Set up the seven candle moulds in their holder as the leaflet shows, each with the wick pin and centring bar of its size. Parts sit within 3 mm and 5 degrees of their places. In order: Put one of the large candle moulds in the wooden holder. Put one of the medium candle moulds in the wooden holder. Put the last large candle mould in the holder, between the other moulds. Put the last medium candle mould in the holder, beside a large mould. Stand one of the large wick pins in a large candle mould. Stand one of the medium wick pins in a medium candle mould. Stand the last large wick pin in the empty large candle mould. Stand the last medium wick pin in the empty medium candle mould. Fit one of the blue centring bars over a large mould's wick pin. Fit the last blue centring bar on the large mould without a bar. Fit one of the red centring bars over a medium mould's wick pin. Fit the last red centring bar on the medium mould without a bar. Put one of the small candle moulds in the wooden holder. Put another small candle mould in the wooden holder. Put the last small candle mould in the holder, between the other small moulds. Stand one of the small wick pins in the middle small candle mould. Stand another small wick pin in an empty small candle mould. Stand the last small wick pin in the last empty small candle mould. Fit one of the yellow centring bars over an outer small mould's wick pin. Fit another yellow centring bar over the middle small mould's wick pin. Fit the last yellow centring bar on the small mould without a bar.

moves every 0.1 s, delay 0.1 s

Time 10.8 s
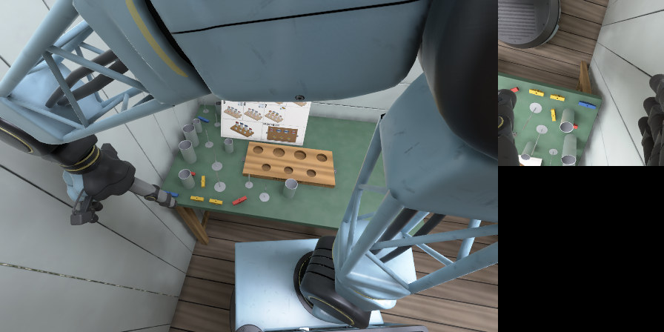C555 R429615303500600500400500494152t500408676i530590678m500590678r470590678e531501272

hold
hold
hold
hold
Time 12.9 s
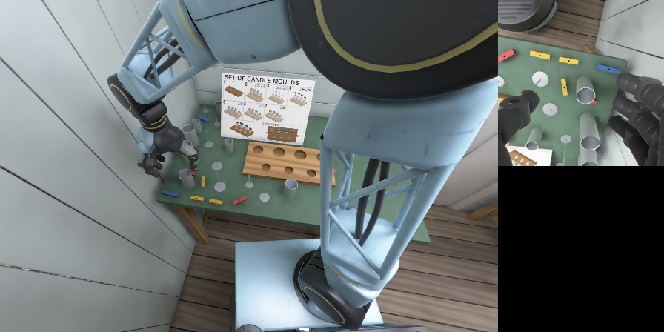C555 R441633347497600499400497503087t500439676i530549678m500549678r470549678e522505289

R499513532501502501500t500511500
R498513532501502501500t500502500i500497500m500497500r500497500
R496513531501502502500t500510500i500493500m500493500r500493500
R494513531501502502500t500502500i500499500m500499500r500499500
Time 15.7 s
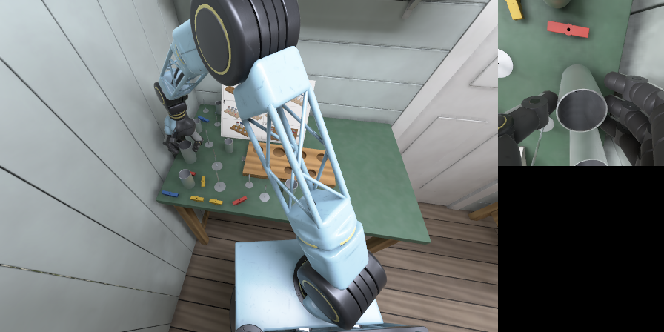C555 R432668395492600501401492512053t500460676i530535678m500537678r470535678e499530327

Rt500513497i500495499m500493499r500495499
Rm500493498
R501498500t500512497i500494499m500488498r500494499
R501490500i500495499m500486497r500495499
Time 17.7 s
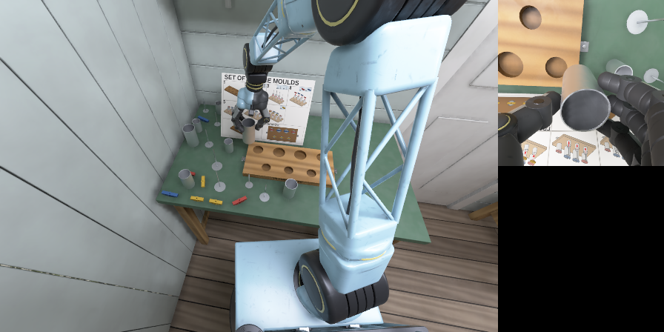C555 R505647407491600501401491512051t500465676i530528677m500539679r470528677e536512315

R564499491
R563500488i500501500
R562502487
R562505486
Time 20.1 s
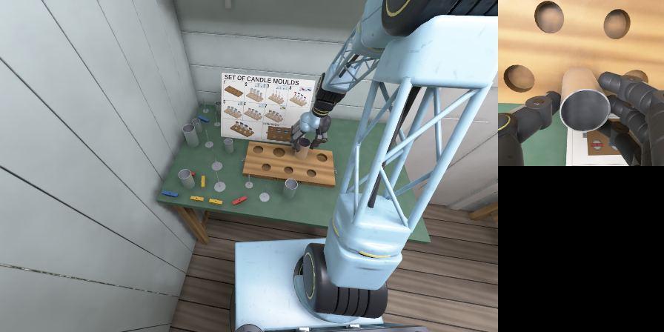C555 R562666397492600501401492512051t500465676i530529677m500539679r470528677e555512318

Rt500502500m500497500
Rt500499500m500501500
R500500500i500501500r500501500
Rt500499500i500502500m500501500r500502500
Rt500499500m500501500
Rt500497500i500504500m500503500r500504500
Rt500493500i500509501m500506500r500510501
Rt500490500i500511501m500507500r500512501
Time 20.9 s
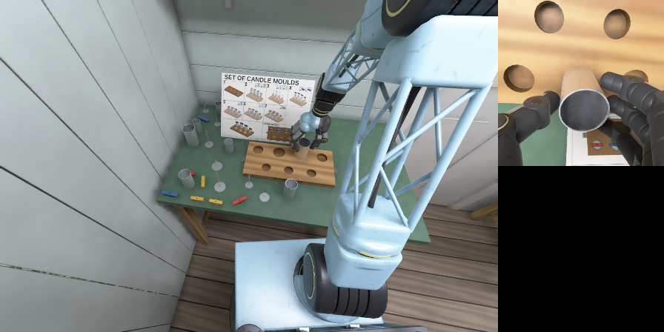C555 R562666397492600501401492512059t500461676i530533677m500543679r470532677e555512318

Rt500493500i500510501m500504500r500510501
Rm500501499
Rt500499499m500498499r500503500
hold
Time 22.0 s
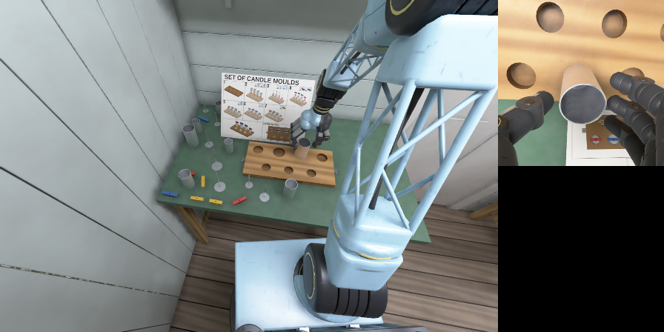C555 R561660396492600501401492512065t500454675i530543678m500543678r470543678e554510312

R458478488
R445485484
R437492482
R435496482500500501500
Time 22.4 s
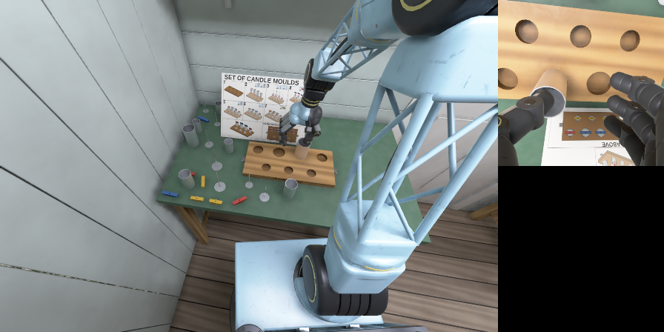C555 R542651391492600501401492512065t500455675i530543678m500543678r470543678e548506303

R436499482
R436500482e482498492
R436501482
R435501481
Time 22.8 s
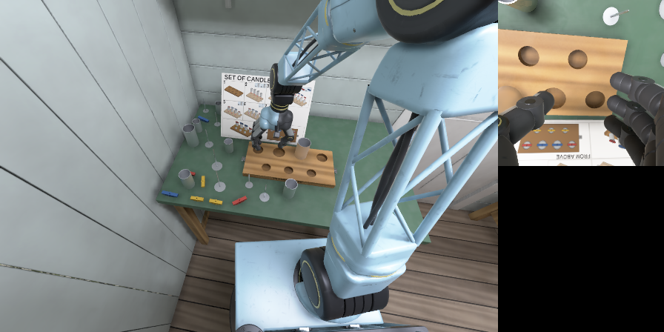C555 R518651384492600501401492512065t500455675i530543678m500543678r470543678e542505299

R436501482
R436500482
R435500482
R436501481
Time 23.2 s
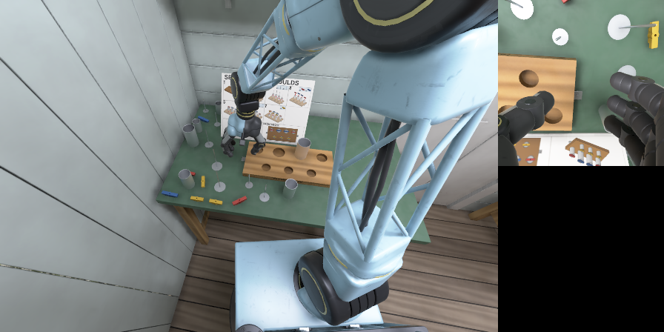C555 R488651376492600501401492512065t500455675i530543678m500543678r470543678e533506299

R436501482
R436502481
R436503481
R437507482
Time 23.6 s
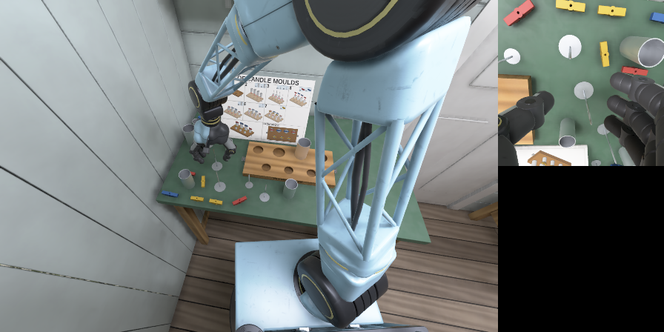C555 R461652368492600501401492512065t500455675i530543678m500543678r470543678e523509302

R442512483
R450518485e468514509
R467520490
R483519495
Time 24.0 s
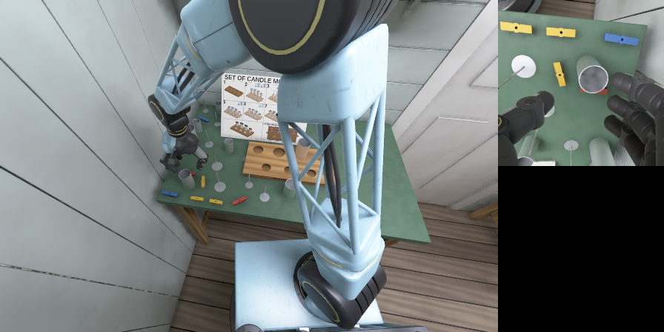C555 R438658361493600501401493512065t500455675i530543678m500543678r470543678e510514306

R495512499
hold
hold
hold
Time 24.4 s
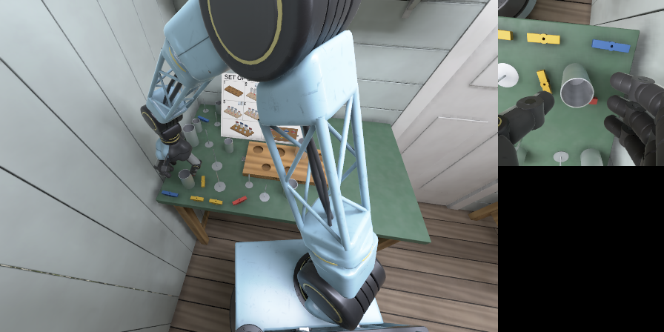C555 R435662361492600501401492512065t500455675i530543678m500543678r470543678e508515307

hold
hold
R501507500t500503500i500497500m500497500r500497500
R502515500i500498500m500498500r500498500
R502520501t500501500i500499500m500499500r500499500
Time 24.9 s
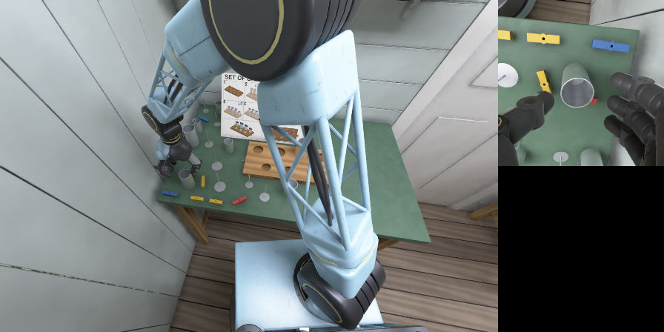C555 R435664361492600501401492512063t500456675i530542678m500542678r470542678e507516309

R501519501500500500500t500503500i500497500m500497500r500497500
R501517500t500506500i500494500m500494500r500494500
R500515500t500510500i500490500m500490500r500490500
R500509500t500511500i500489500m500488500r500488500
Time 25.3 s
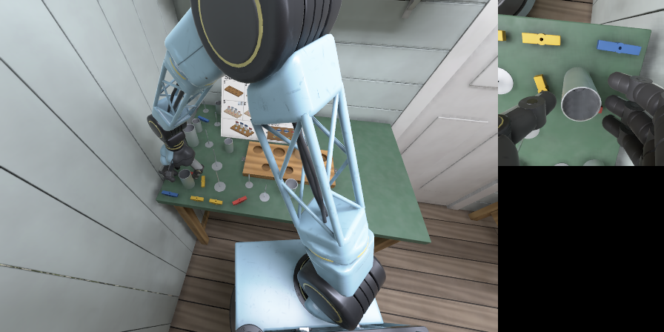C555 R436671361492600501401492512058t500458675i530539678m500539678r470539678e505518311

Rt500502500i500499500m500498500r500499500
Rt500506499i500498499m500498499r500498499
Rt500510497i500497499m500495498r500498499
Rt500512497i500494499m500493498r500495499
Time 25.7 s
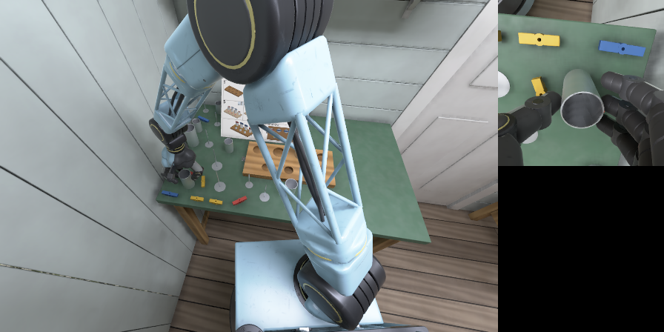C555 R436673361492600501401492512046t500465676i530532678m500534678r470532678e504519312

Rt500512497i500494499m500490498r500494499
R501498500i500495499m500488498r500495499
R501490500t500510498m500487498
R501480502i500497500m500485497r500497500
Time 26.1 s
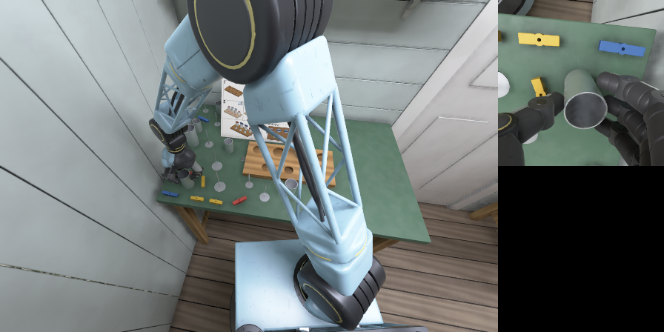C555 R436673361492600501401492512043t500469675i530526677m500535678r470527677e504519312

R503468508t500510498
R507462516i500498500r500498500
R513463530
R519470542t500511498i500498500m500484497r500498500
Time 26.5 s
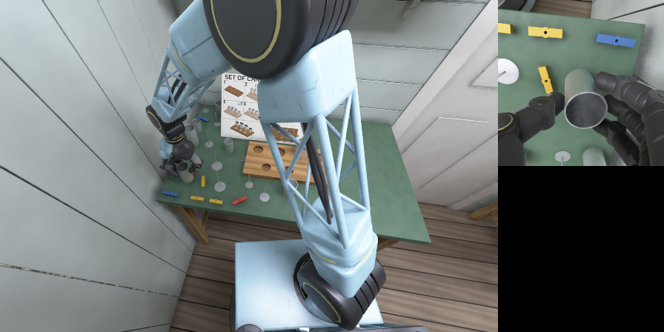C555 R438659366492600502401492512042t500470675i530523677m500535679r470524676e511514309

R522480552
R525489556
R529496557t500509497m500486497
R534499554t500506498i500502500m500487497r500502500
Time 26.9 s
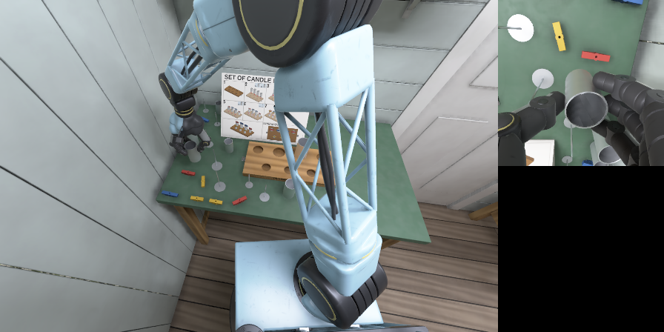C555 R446652384492600501401492512042t500470676i530522677m500536679r470522676e515516314

R542499547t500504499m500488498r500503501e511506518
R550499538t500503499i500503501m500489498
R556499526t500504499m500488498
R561499516t500506498m500487497
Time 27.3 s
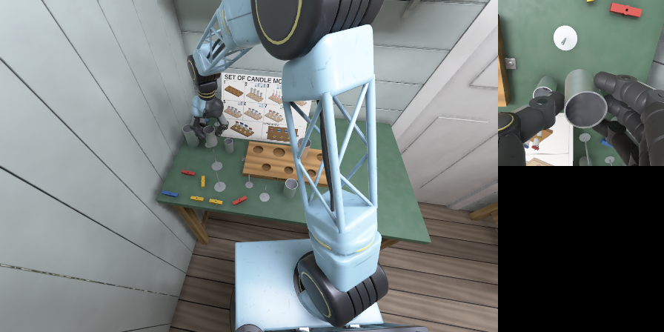C555 R466652405492600501401492512043t500469676i530524677m500535679r470524677e523518323

R563500505t500507498
R563501498
R562504494500500499500i500499499
R559508493t500508498
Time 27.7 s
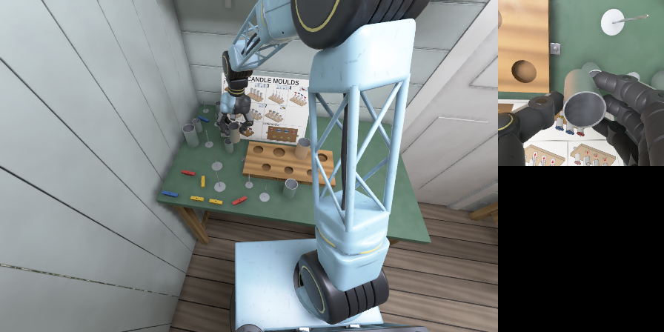C555 R489652407491600501401491512043t500468676i530525677m500534679r470525677e532515321

R549515494
R536521496m500487497r500499500
R520522498
R508519499
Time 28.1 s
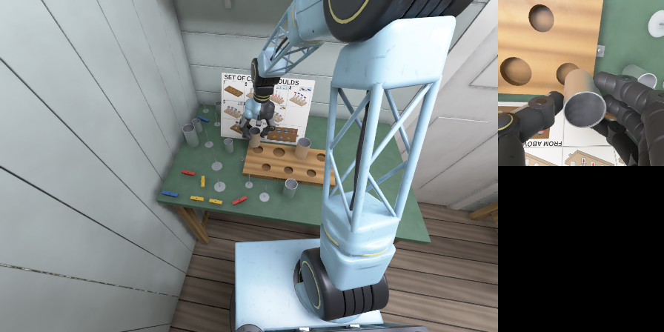C555 R511659405492600501401492512043t500468676i530523677m500534679r470524677e540514322

R502510499
hold
R500500500
hold
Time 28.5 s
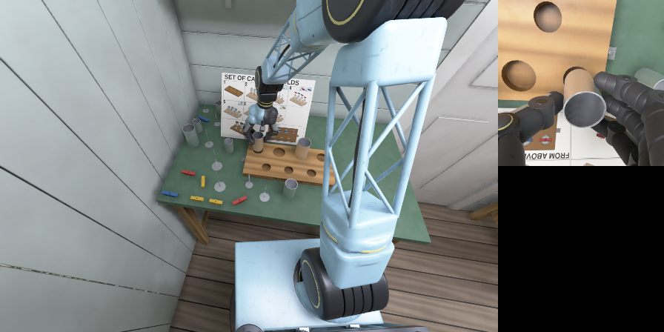C555 R512663405492600501401492512043t500468676i530523677m500534679r470524677e540515323

hold
R502504500
R504509500
R503511500
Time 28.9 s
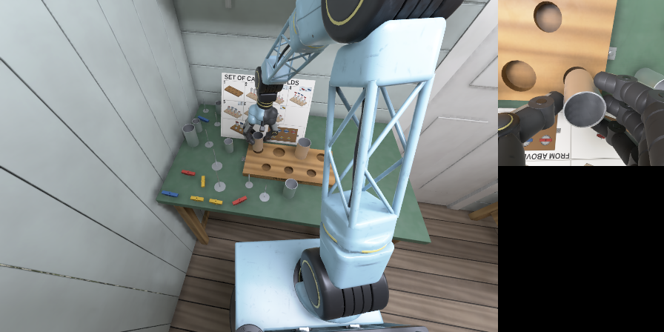C555 R512664405492600501401492512043t500468676i530523677m500534679r470524677e540515324

R501510500
R500510499
R500511499
R500507500
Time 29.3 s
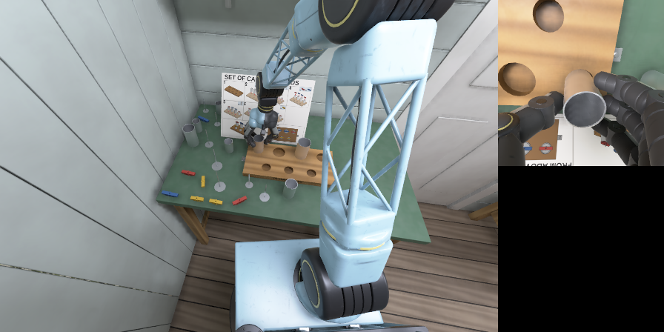C555 R513669405492600501401492512043t500468676i530523677m500534679r470524677e540517327

R500503500
hold
hold
Rt500506499m500491498
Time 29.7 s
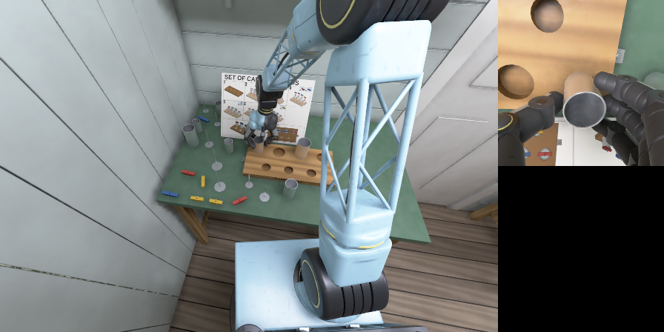C555 R513671405492600501401492512043t500468676i530523677m500534679r470524677e540518328

Rt500502500m500497500
Rt500499500m500501500
Ri500501500r500501500
Rt500499500i500502500m500501500r500502500
Rt500499500m500501500
Rt500497500i500504500m500503500r500504500
Rt500493499i500510500m500506499r500509500
Rt500491499i500512501m500506499r500512500
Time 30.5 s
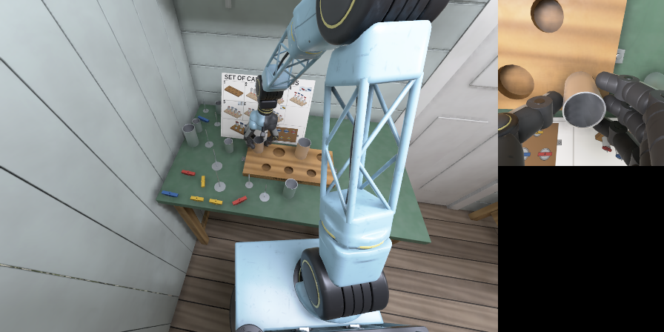C555 R513671405492600501401492512051t500464676i530528677m500538679r470528677e540518328

Rt500494499i500511501m500503499r500511500
Rt500497500m500500499r500507501
Rm500498500
Rm500498500
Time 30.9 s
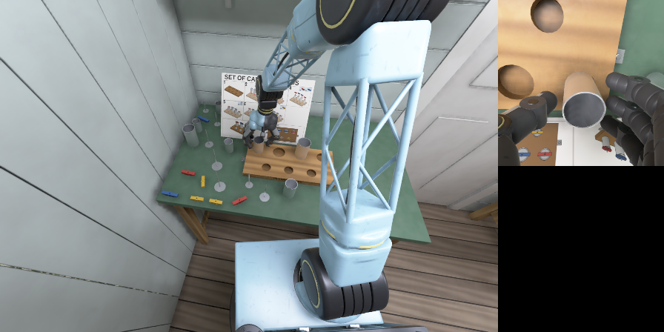C555 R513671405492600501401492512059t500458676i530538678m500541678r470539678e540518328

hold
hold
R500489500
R499478500500499500500t500498500i500503501m500502500r500502500
R492470501500496500500t500495500i500506501m500505500r500506500e498491484
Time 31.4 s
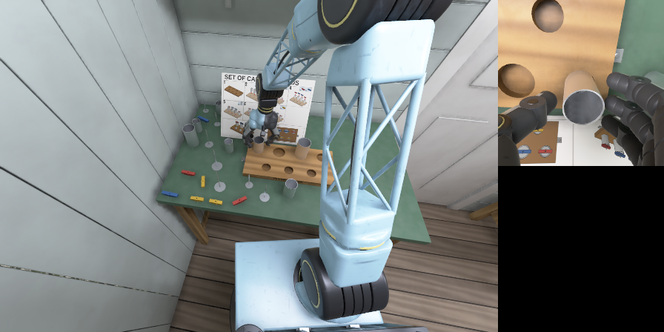C555 R513668405492600501401492512058t500458676i530538678m500539678r470539678e540517327

R481469504500492500500t500493500i500508500m500507500r500507500e495493487
R464475508500484500500e491499497
R451483510500478500500
R442492511499474500500
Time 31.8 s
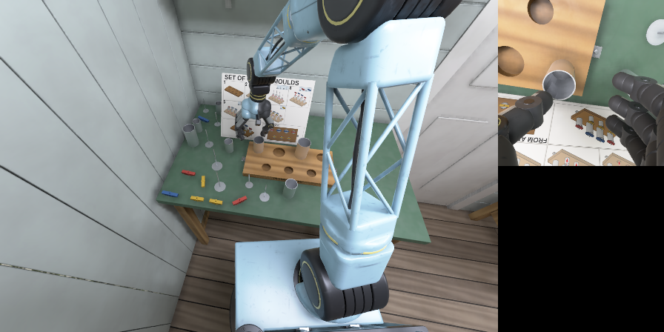C555 R502657407492600500400492495070t500453676i530546678m500545678r470545678e538515322

R439498512499473500500
R439500512500472500500
R439500512501471501500
R439500512501471501500
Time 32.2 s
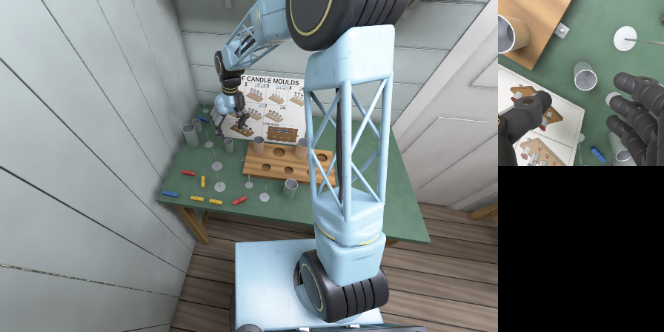C555 R477655412493600496410492456071t500452676i530547678m500546678r470546678e531521330

R439500512500472500500
R438501512500473500500
R439501512501475501500e471527522
R445501511501479501500e471527518
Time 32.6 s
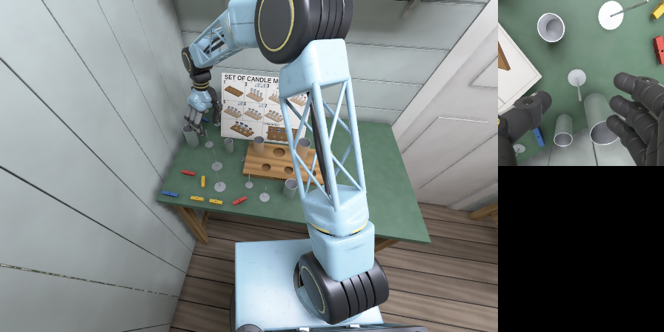C555 R451655417496600493436492424071t500452676i530547678m500546678r470546678e521531342

R451502509501483501500
R463504507500489501500
R476504505500494501500
R488502502501497501500
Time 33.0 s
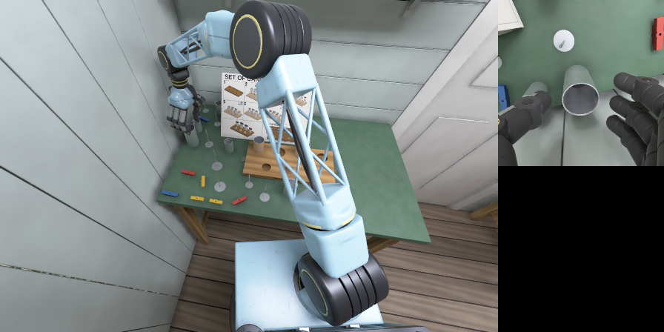C555 R432657421497600492454491411071t500452676i530547678m500546678r470546678e509544350

hold
hold
hold
R500508501t500502500i500498500m500498500r500498500
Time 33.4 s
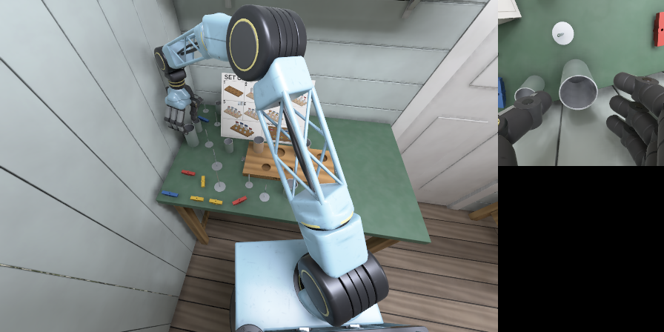C555 R431657421496600493455492411071t500452676i530547678m500546678r470546678e508544350

R500515501i500499500m500499500r500499500
R500521501t500507500i500497500m500497500r500497500
R501521500t500503500
R501519500t500505500i500494500m500494500r500494500
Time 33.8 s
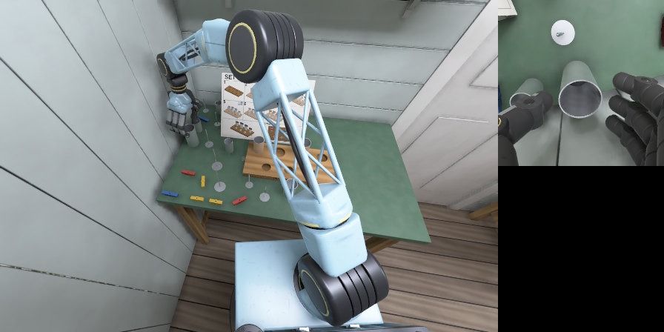C555 R431663421496600493455492411067t500455676i530545678m500545678r470544678e508546351

R501514500t500506500i500492500m500492500r500492500
R500508499t500510500i500489500m500489500r500489500
Rt500502500i500499500m500499500r500499500
R500500500t500506499i500498500m500498500r500497499
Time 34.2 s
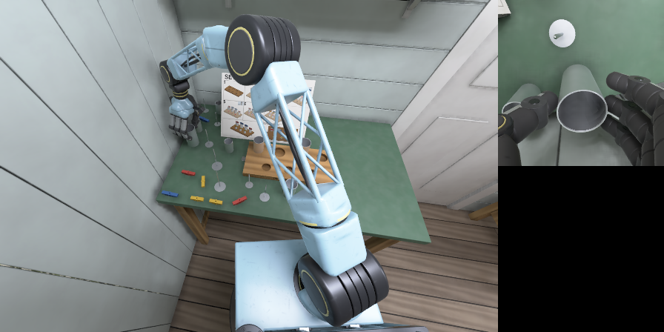C555 R431668421496600493455492411052t500461676i530536678m500537678r470536678e507548353

Rt500510498i500497499m500495499r500497499
Rt500514497i500494499m500493499r500494499
Rt500512497m500492498r500495499
R500498500t500512497i500494499m500488498r500494499
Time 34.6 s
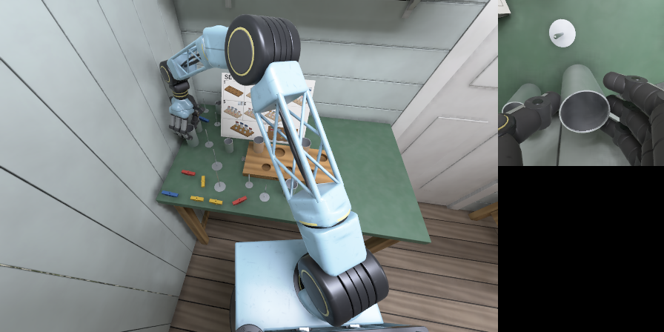C555 R431668421496600493455492411050t500465675i530533677m500539678r470532677e507548353

R500490500m500486497r500495499
R501478500t500510498
R503464500500501500500i500498500m500484497
R506454500t500511498i500498500r500497500
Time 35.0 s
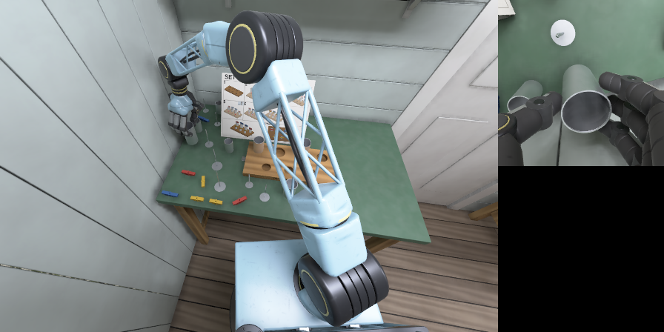C555 R431660421496600493455492411050t500466675i530529676m500540678r470528677e509545351

R513446501500502500500
R521445502500504500500
R531456503499505499500m500486498r500499500
R540471503499505499500t500509498i500501500m500487498
